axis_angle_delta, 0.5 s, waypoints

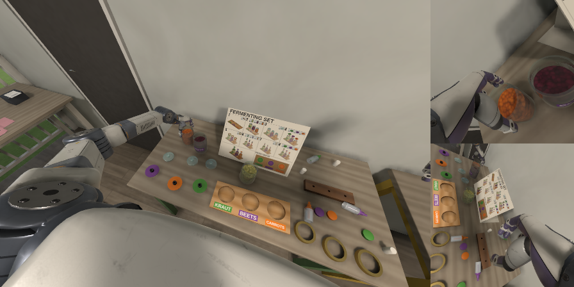R 441 -460 427, 0 0 -100, 64 77 0, 44, tips 15 17 124, 24 76 125, 6 77 125, -10 40 66, -21 39 60. L 636 408 111, 1 0 -100, -98 22 0, 91, tips 15 6 124, 24 -100 126, 7 -100 125, -10 -40 66, -21 -39 60. Base. Head 20 52. Camera 121 26 769, 57 21 -79, 35 -94 0

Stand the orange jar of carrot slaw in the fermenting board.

right position: 0.0 0.0 0.0; gripper: 4.5; thumb: 0.0 0.0 0.0; index: 0.0 0.0 0.0; middle: 0.0 0.0 0.0; ring: 0.0 0.0 0.0; little: 0.0 0.0 0.0
left position: 0.0 0.0 0.0; gripper: 5.8; thumb: 0.1 -4.1 -0.2; index: -0.1 2.3 0.1; middle: -0.1 2.3 -0.1; ring: 0.0 0.0 -0.3; little: 0.0 0.0 -0.2
base: 0.0 0.0 0.0
